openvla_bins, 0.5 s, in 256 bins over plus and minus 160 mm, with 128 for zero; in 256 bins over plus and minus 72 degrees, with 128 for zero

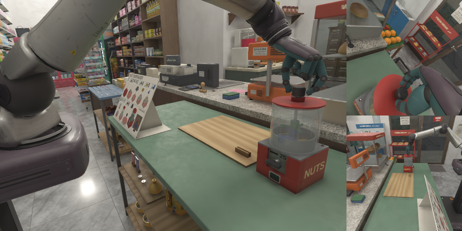R 335 -72 539, 6 95 31, 77 15 -62, 34, tips 16 22 125, 24 71 126, 6 71 125, -10 42 57, -22 41 52. Base. Camera 391, -7 -95 -31

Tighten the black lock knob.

128 128 128 124 60 105 69 127 135 127 128 125 127 128 126 127 128 127 133 128 127 132 128 128 128
